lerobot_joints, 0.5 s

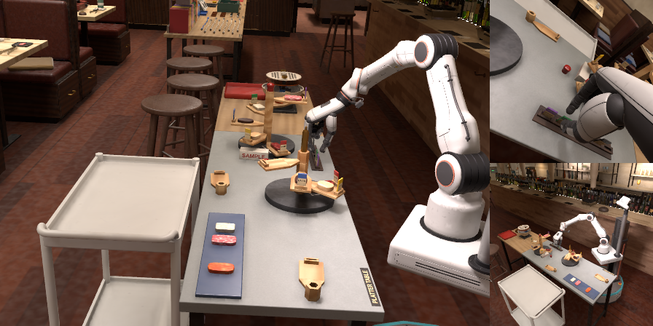R joints 40 29 93 28 61 -110, 607 -290 70, -1 1 -100, 89 46 0, 4, tips 22 48 177, 22 85 178, 9 62 105, -14 58 93, -30 56 84. Torso joints 413. Base. Camera -89 1497 789, 45 -80 -39, -86 -51 5
{"j1.pos": 40.3, "j2.pos": 28.8, "j3.pos": 92.8, "j4.pos": 28.1, "j5.pos": 61.5, "j6.pos": -110.4, "grip.pos": 3, "thumb_x.pos": 21.7, "thumb_y.pos": 47.9, "thumb_z.pos": 176.9, "index_x.pos": 22.3, "index_y.pos": 85.0, "index_z.pos": 178.2, "middle_x.pos": 8.9, "middle_y.pos": 61.9, "middle_z.pos": 105.5, "ring_x.pos": -13.7, "ring_y.pos": 57.5, "ring_z.pos": 93.5, "little_x.pos": -30.3, "little_y.pos": 55.7, "little_z.pos": 84.3, "t1.pos": 412.6, "forward.pos": 0.0, "left.pos": 0.0, "turn_left.pos": 0.0}

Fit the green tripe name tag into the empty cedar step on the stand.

{"j1.pos": 40.3, "j2.pos": 30.2, "j3.pos": 93.6, "j4.pos": 30.0, "j5.pos": 59.5, "j6.pos": -111.9, "grip.pos": 0, "thumb_x.pos": 21.7, "thumb_y.pos": 57.0, "thumb_z.pos": 177.0, "index_x.pos": 23.6, "index_y.pos": 77.5, "index_z.pos": 178.4, "middle_x.pos": 8.9, "middle_y.pos": 61.9, "middle_z.pos": 105.6, "ring_x.pos": -13.7, "ring_y.pos": 57.5, "ring_z.pos": 93.6, "little_x.pos": -30.3, "little_y.pos": 55.1, "little_z.pos": 84.7, "t1.pos": 412.7, "forward.pos": -0.2, "left.pos": 0.1, "turn_left.pos": 0.0}
